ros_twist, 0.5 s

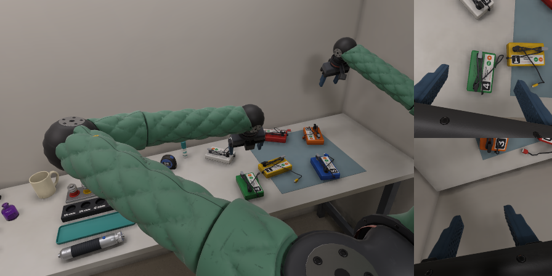R 1027 -440 288, 46 -10 -88, 10 99 -6, 60. L 754 86 224, 47 -10 -88, -13 -99 4, 96. Camera -66 406 845, 82 -18 -54, -26 -96 -8

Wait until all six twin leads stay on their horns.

right_twist: {linear: {x: 0.002, y: 0.004, z: 0.002}, angular: {x: 0.00, y: 0.00, z: 0.00}}
right_gripper: {position: 0.060}
left_twist: {linear: {x: -0.084, y: 0.206, z: 0.041}, angular: {x: 0.06, y: -0.03, z: 0.10}}
left_gripper: {position: 0.096}
